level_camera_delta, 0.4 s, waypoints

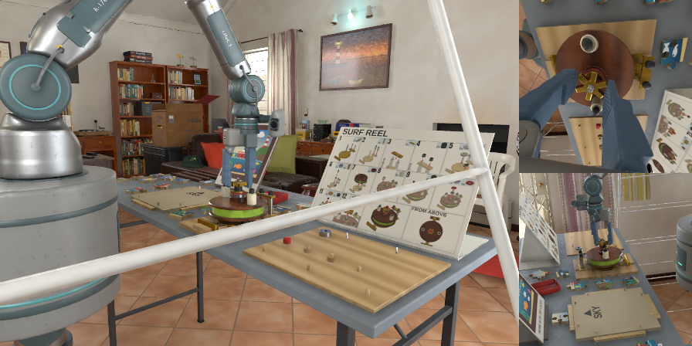R -35 193 1007, 0 100 -1, 93 1 36, 45. Base. Camera 1111, 0 16 99, 100 -1 0

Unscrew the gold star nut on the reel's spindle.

R484500514501387501490 B500500500
